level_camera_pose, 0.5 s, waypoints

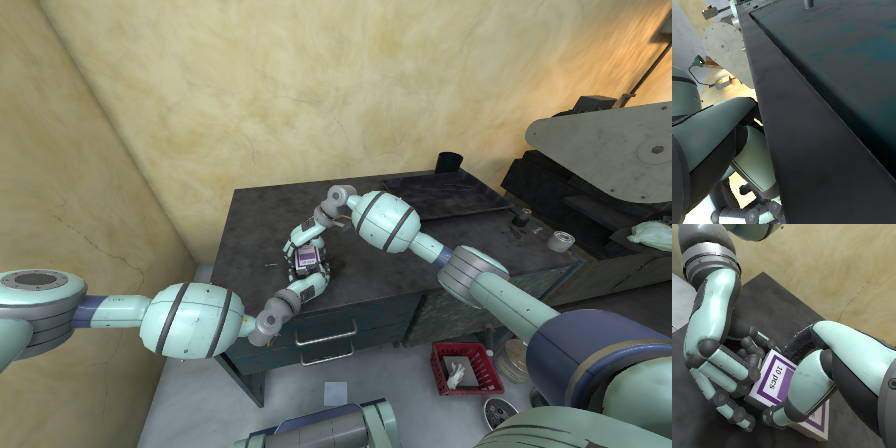R -82 493 430, 0 100 0, -98 0 -20, 66, tips 15 5 124, 23 86 125, 6 86 125, -10 42 56. L -75 511 411, -19 27 94, -98 0 -20, 59, tips 15 3 124, 15 -97 125, 6 -44 74, -10 -40 66. Camera 1201, 0 64 77, 100 0 0
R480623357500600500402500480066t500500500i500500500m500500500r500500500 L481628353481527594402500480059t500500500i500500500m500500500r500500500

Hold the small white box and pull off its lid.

R480623357500600500402500479051t500509500i500496500m500496500 L481629353481527594402500480058t500498500i500502500m500500501r500500501
